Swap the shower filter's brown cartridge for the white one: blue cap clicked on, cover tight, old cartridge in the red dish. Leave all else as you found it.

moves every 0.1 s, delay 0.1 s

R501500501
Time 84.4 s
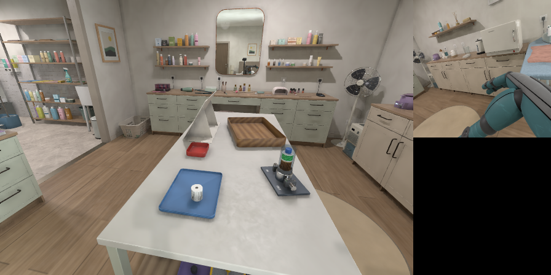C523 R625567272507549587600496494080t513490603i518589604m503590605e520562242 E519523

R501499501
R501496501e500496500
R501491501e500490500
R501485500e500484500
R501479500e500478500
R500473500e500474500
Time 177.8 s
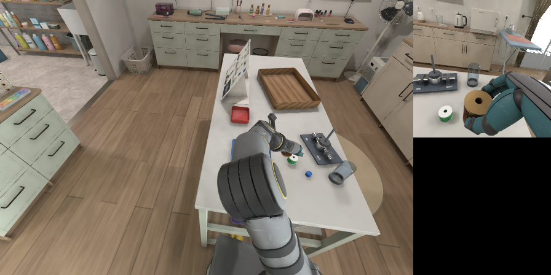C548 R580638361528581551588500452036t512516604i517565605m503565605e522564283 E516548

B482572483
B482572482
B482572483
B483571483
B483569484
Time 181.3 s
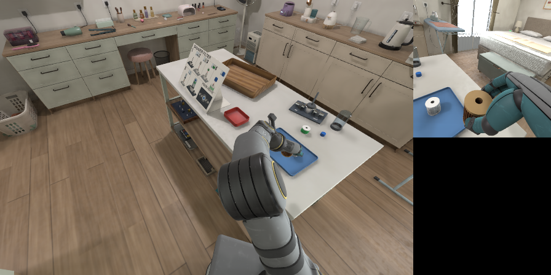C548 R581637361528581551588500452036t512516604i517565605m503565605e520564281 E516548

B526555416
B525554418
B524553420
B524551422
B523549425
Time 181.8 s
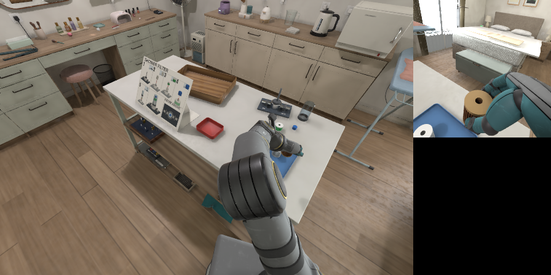C548 R581637361528581551588500452036t512516604i517565605m503565605e520564281 E516548

B521546429
B519543435
B518539441
B516535447
B513531453
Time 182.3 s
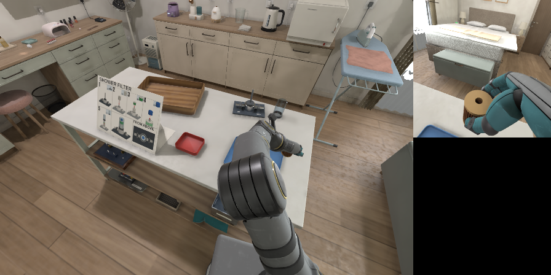C548 R581637361528581551588500452036t512516604i517565605m503565605e519564281 E516548

B510526461
B508521469
B506515477
B504510485
hold
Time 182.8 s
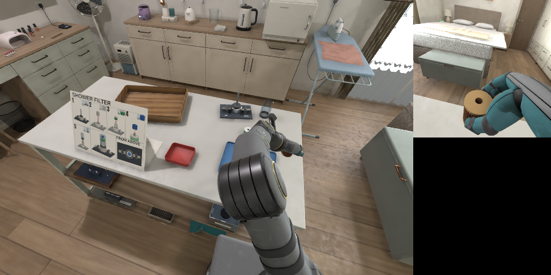C548 R581637361528581551588500452036t512516604i517565605m503565605e519564282 E516548

hold
hold
hold
hold
R501498500
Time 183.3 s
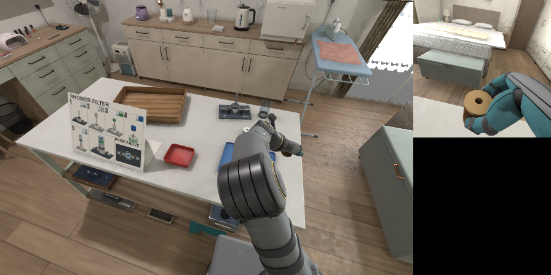C548 R581637361528581551588500452036t512516604i517565605m503565605e518564283 E516548

R499496500500498500500
R484493503500490500500
R467493507500482500500
R450499511500479500500
R440507513500480500500
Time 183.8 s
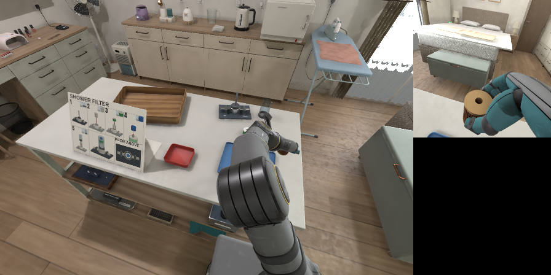C548 R574636362522581554593500462036t512516604i517565605m503565605e518562280 E516548

R434514514500481500500
R433518515500480500500
R433519515500480500500
R432520515500479501500
R432520515500479501500
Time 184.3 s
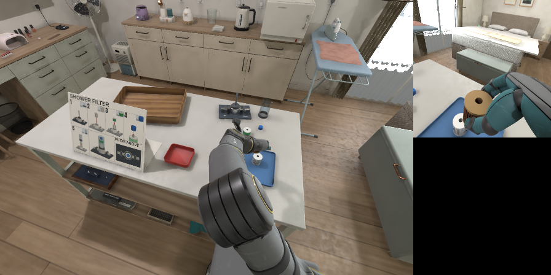C548 R549641368508581558599499488036t512516604i517565605m503565605e511564275 E516548

R432520515500479501500
R433520515500479500500
R433519515500478500500
R432519515500478500500
R432519515500478501500
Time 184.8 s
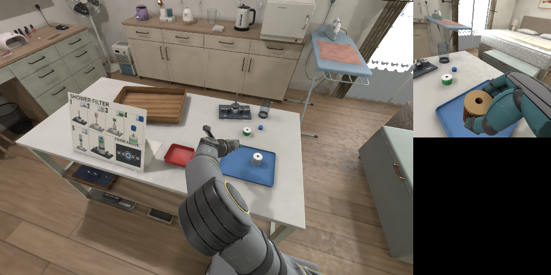C548 R521649374491581558599499517036t512516604i517565605m503565605e504569275 E516548

R432520515500479501500e489518508
R433520516500479501500t501521495m501493498
R433520516500479501500
R433519516500479500500
R432519516500478500500
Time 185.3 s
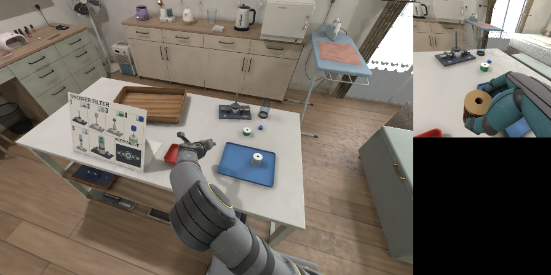C548 R494657380475581553590499544036t512516604i517565605m503565605e499577277 E516548

R434519516500479500500
R438518515500480501500
R447516513500483501500
R463510509500488501500
R480505505
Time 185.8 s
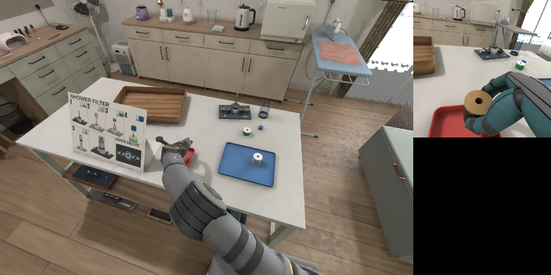C548 R469665385462582544575500566036t512516604i517565605m504565605e497588283 E516548

hold
hold
hold
hold
R505510500
R507521499
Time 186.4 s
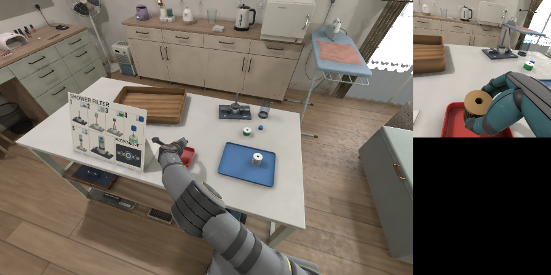C548 R465666386460581542573500569036t512516604i517565605m504565605e497591285 E516548

R508532499499500500500
R506535499t503521495
R504530500499500500500
R502521500
R501512500
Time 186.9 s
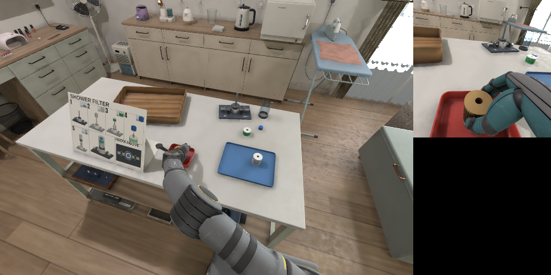C548 R467676386460582542573500569036t512516604i517565605m504565605e496597286 E516548

hold
hold
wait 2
Rt501511498i500493499m500496499
Rt500499500i500499500m500499500
Ri500501500m500501500
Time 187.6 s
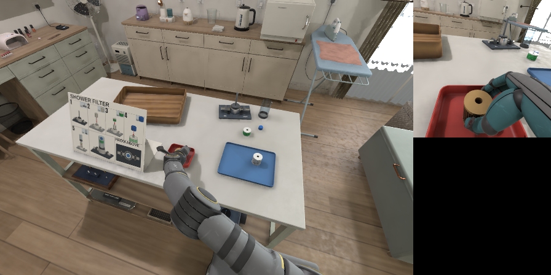C548 R467679386460582542573501569038t513514604i517565605m503565605e495600286 E516548

Rt500499500i500502500m500502500
Rt500499500i500503500m500503500
Rt500498500i500503500m500503500
Rt500496500i500504500m500503500
Ri500502500m500501500
Rm500501500
Ri500499500
R503496498t500497500i500502500m500503500
R505491496
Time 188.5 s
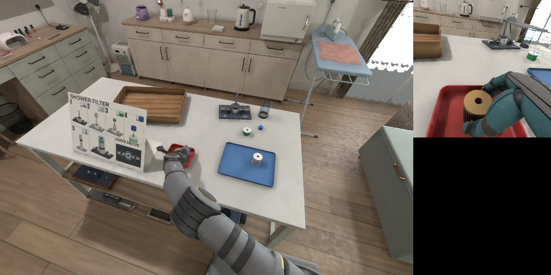C548 R467679386460582542573501569047t512509605i518570605m503569605e495600286 E516548

R508484492
R511479490499500500500
R519473488499505500500t500497500i500503500m500503500
R530467487499515500500
R544468487500522499500
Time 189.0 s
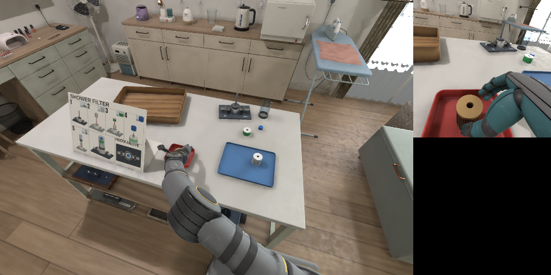C548 R470674383460582542573501568053t512506605i518572605m503572605e495593283 E516548

R556475488500524499500e507473490
R566484491499524499500e509478495
R572491492499523500500e509483499
R574496494499522500500e508488502
R574498494500522500500e508491504
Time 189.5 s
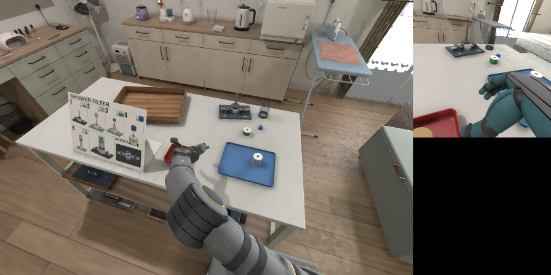C548 R491664379474582551590501544057t512504605i518574605m503574605e497582279 E516548

R574499494500523499500
R574500494500523499500
R574500495499523499500
R574500495499522500500
R574501495500522500500
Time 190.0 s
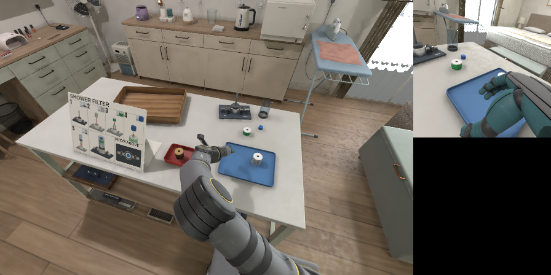C548 R520664377491582556599500515057t512504605i518574605m503574605e501580282 E516548

R574502495500521500500
R568507495500522500500
R559514496499524500500
R543516497499522500500
R526512497
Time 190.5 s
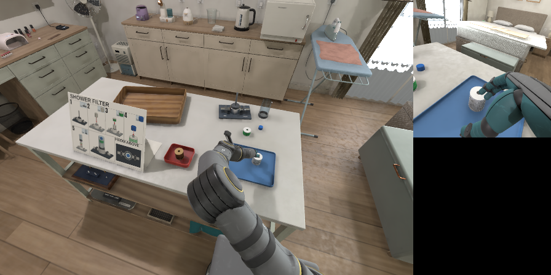C548 R548666376507583556599501486057t512504605i518574605m503574605e506581290 E516548

R512506498500508500500
R505502499
hold
hold
hold
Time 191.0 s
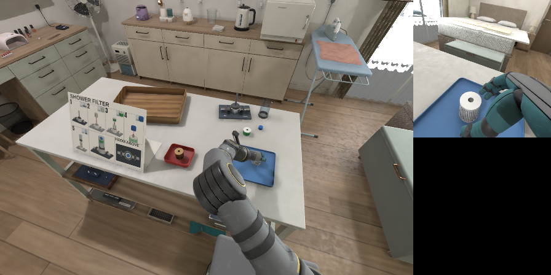C548 R554669375515583554596501473057t512504605i518574605m503574605e508585293 E516548

R508499495
R515500492t500503500i500498500m500497500
R520507494m500499500
R520515501500500499500t501510500i500494500m500497500
R517523509t500501500i500499500m500499500
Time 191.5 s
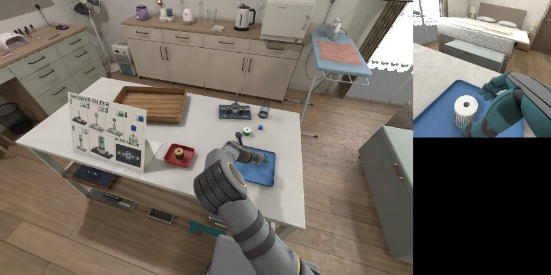C548 R558670374515583554596500473053t512507605i518573605m503573605e508584294 E516548

R512526514t501507500i500495500m500496500
R508523514t500501500i500498500m500498500
R505517511t500507500i500492500m500493500
R503510507t500509500i500489500m500489500
Rt500502500i500498500m500499500
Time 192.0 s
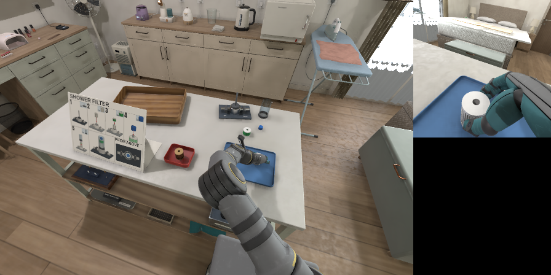C548 R562679378516583554596499472041t513513605i518566606m503567605e510592299 E516548

Rt501509498i500495499m500500499
Rt501518496i500491498m500499499
Rt501520495i500488497m500495498
Rt501520495i499485497m500493499
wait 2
R501495500
R501487499e504487498
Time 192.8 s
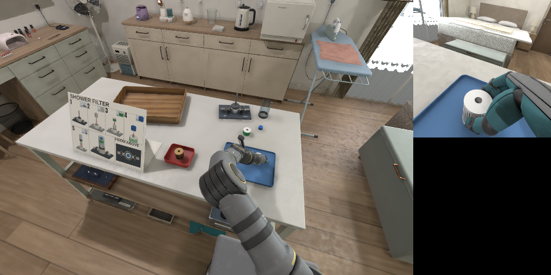C548 R562679379516583554596500473036t513516604i518565605m503565605e510594300 E516548

R500470495500501500500e504474492
R500453490500502500500e503462484
R499441484
R499435479500502501500
R499434476500503501500
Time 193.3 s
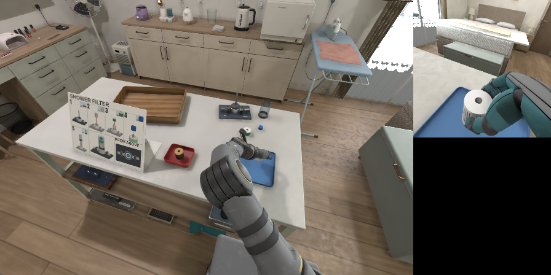C548 R562665375516583554596500471036t512516604i517565605m503565605e511584296 E516548

R499434475
R499439476
R499447478499502500500
R500463485
R500480492
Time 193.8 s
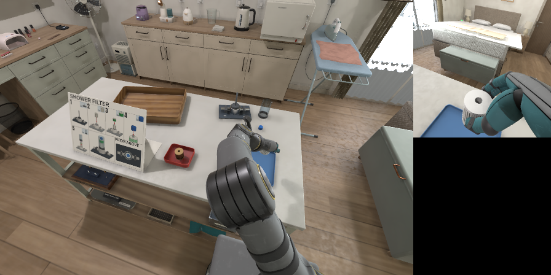C548 R561641367517583554595500469036t512516604i517565605m503565605e514566282 E516548

hold
hold
hold
R501499500
hold
B500498503
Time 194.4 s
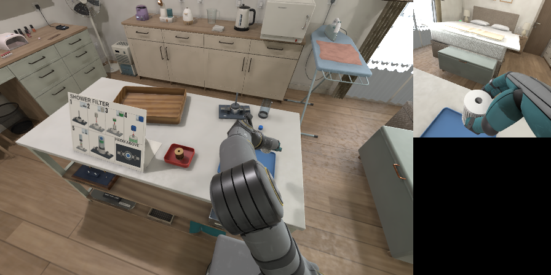C548 R561638365518583553595500468036t512516604i517565605m503565605e515563279 E516548

B499493510
B497487518
B496482525
B495477532
B495472539
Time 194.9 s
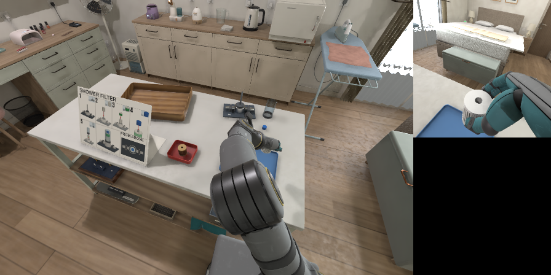C548 R561637365518583553595500468036t512516604i517565605m503565605e515563280 E516548

B494467545
B494463552
B493459558
B493455563
B492451567
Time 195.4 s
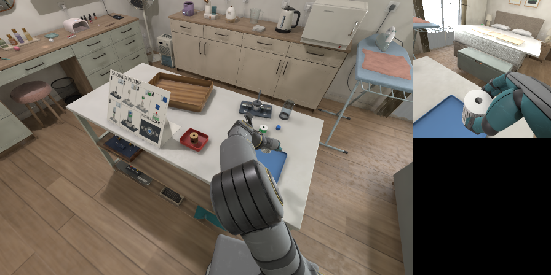C548 R561638365518583553595500468036t513516604i517565605m503565605e515563280 E516548

B492448572
Rt503520495 B492445576
B491443579
B491441581
B491440583
